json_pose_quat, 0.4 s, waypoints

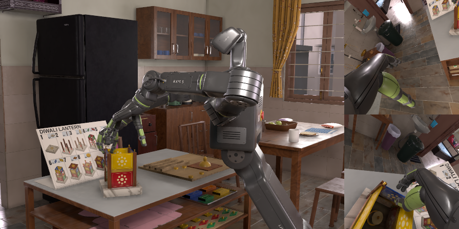R 596 -4 192, 6 4 -100, 84 55 7, 20, tips 15 28 125, 24 63 126, 7 63 125, -10 41 61, -21 40 55. L 314 400 325, 0 0 -100, -100 0 0, 96, tips 15 12 123, 21 -106 124, 4 -106 125, -13 -107 122, -28 -104 102. Base. Camera -218 1554 574, 31 -94 -12, -95 -31 1
{"right": {"position": [0.596, -0.004, 0.192], "rotation": [0.016, 0.476, 0.879, 0.031], "gripper": 0.020, "thumb": [0.015, 0.028, 0.125], "index": [0.024, 0.063, 0.126], "middle": [0.007, 0.063, 0.125], "ring": [-0.010, 0.041, 0.061], "little": [-0.021, 0.040, 0.055]}, "left": {"position": [0.314, 0.400, 0.325], "rotation": [0.001, -0.707, 0.707, -0.003], "gripper": 0.096, "thumb": [0.015, 0.012, 0.123], "index": [0.021, -0.106, 0.124], "middle": [0.004, -0.106, 0.125], "ring": [-0.013, -0.107, 0.122], "little": [-0.028, -0.104, 0.102]}, "base": [0.000, 0.000, 0.000]}

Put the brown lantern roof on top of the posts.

{"right": {"position": [0.552, -0.009, 0.225], "rotation": [0.016, 0.471, 0.881, 0.031], "gripper": 0.031, "thumb": [0.015, 0.024, 0.125], "index": [0.024, 0.070, 0.126], "middle": [0.007, 0.070, 0.125], "ring": [-0.010, 0.041, 0.064], "little": [-0.021, 0.040, 0.058]}, "left": {"rotation": [0.000, -0.707, 0.707, 0.001]}}
